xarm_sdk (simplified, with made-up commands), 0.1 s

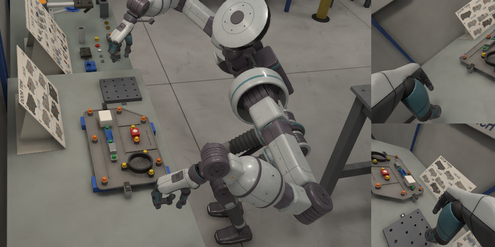R 645 -222 201, 0 -1 -100, 82 58 -1, 31, tips 21 22 154, 21 93 155, 9 54 92. L 518 665 194, 1 -1 -100, -100 2 -1, 29, tips 22 -24 153, 22 -92 155, 9 -54 92. Base. Camera 717 1616 1348, -17 -75 -64, -98 14 10
right.set_servo_cartesian([645.2, -222.1, 200.6, -179.7, 0.3, 125.2])
right.set_gripper_position(220)
right.move_thumb(21.1, 22.4, 153.6)
right.move_index(21.5, 93.2, 155.0)
right.move_middle(9.0, 53.8, 92.3)
left.set_servo_cartesian([518.3, 664.6, 193.7, -179.5, -0.7, -91.4])
left.set_gripper_position(207)
left.move_thumb(21.6, -24.0, 153.1)
left.move_index(21.6, -92.5, 154.8)
left.move_middle(8.8, -54.2, 92.4)
base.move(0.0, 0.0, 0.0)

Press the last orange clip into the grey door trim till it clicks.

finish()
